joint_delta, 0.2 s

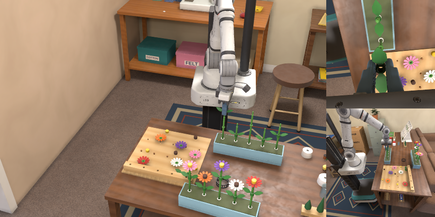R joints -9 12 118 0 51 -71, 481 66 227, -1 0 -100, 99 -16 -1, 14. Torso joints 521. Base. Camera 1943 80 1279, -80 -16 -58, -18 98 -3

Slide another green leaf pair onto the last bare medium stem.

R500512510500478500495 B500500500
